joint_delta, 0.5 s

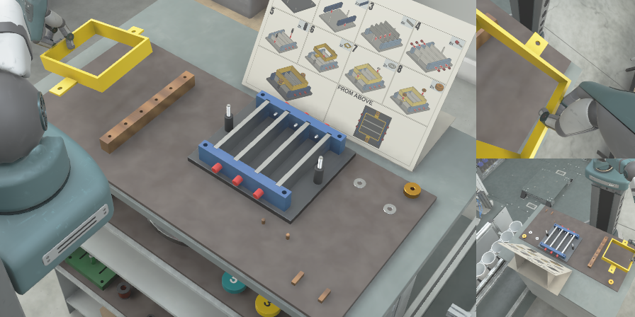R joints -50 66 70 43 -121, 478 438 97, 60 -9 -80, -79 13 -60, 0, tips 39 50 116, 21 42 117, 5 40 64. Torso joints 836. Base. Camera -243 -623 1079, 52 42 -74, 63 -78 0

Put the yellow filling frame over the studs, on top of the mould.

R581438623424568500t480510497i498492494m500500500 B500500500
